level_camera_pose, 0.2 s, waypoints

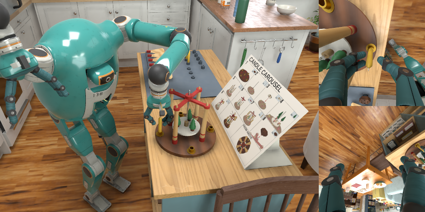R -320 389 529, 28 94 -20, 58 0 82, 126, tips 0 -75 146, 12 74 147, -12 74 147. L 3 639 754, 1 99 11, -99 2 -12, 25, tips 0 21 145, 12 -21 146, -12 -21 146. Base. Camera 728, 0 60 80, 100 -1 0
R420597382528594480558500582126t500500500i500500500m500500500 L501660439501599511401502488025t500500500i500500500m500500500 B500500500

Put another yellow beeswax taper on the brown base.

Li500501500
